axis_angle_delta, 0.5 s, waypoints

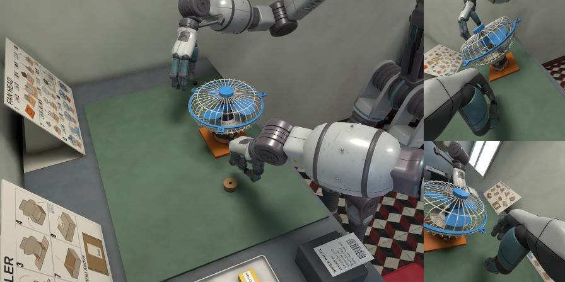R 626 -293 164, 13 15 -98, 68 70 20, 59, tips 22 18 153, 34 97 154, 9 98 154. L 587 80 58, 0 -1 -100, -24 97 -1, 3, tips 24 -41 133, 27 -73 135, 8 -55 82. Base. Camera 943 701 844, -28 -68 -68, -92 40 -2

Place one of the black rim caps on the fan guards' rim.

right position: 0.0 0.0 0.0; rotation: -0.57 -0.10 0.82 0.1; gripper: 5.9; thumb: 0.0 0.0 0.0; index: 0.0 0.1 0.0; middle: 0.0 0.0 0.0
left position: 1.6 -4.3 9.6; rotation: 0.03 0.02 1.00 17.1; gripper: 0.0; thumb: 0.0 -0.3 -0.1; index: 0.0 0.3 -0.1; middle: 0.0 0.0 0.0
base: 0.0 0.0 0.0
